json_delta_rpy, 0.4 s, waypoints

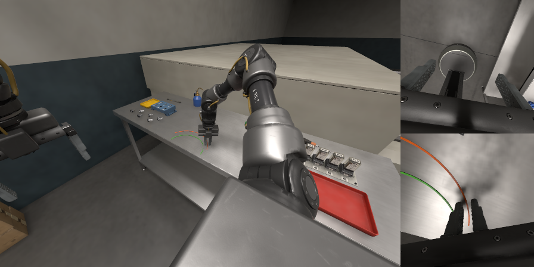R 421 -593 863, 0 0 -100, -81 -58 0, 15. L 457 -31 1164, 0 0 -100, 0 -100 0, 110. Camera 101 -71 1396, 47 -65 -60, -81 -58 0

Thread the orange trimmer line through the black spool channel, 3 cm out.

{"right": {"position": {"x": 0.4, "y": 0.8, "z": -0.5}, "rotation": {"roll": 0.0, "pitch": 0.1, "yaw": -0.1}, "grip": 0.00}, "left": {"position": {"x": -0.3, "y": 0.2, "z": 0.5}}}
